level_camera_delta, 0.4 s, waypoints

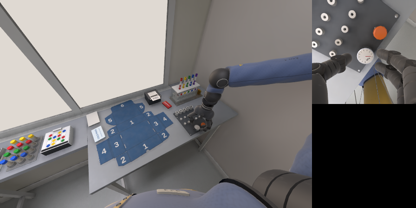R 284 607 407, 0 100 0, 81 0 -58, 49, tips 0 -37 177, 15 35 178, -15 35 178. Base. Camera 668, 0 70 71, 100 0 0

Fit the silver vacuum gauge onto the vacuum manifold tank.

R500524500500500500499t500500500i500500500m500500500 B500500500
